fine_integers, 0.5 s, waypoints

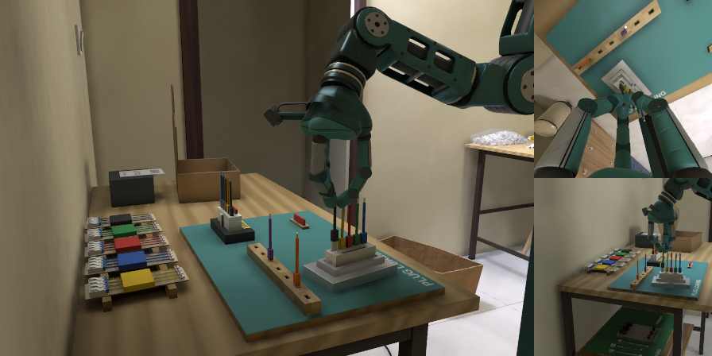R 465 -52 140, -1 -3 -100, -90 -44 3, 0, tips 0 -6 152, 7 4 152, -9 5 152. Base. Camera 779 470 302, -36 -91 -21, -93 37 -1
46513,-5240,14048,26427,-16405,41,0,0,-642,15197,692,399,15231,-876,506,15211,0,0,0

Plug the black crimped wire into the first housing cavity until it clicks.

46433,-5300,14276,26496,-16443,113,22,0,-340,15096,-10,99,14932,-235,140,14878,8,0,1
